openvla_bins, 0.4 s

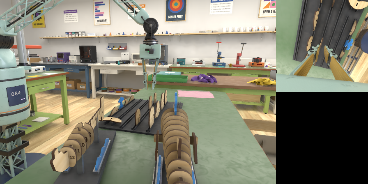R 71 -40 1121, 0 98 21, -99 -4 14, 22. Camera 363, 0 -98 -22

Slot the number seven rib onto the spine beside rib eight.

156 125 200 128 154 135 32
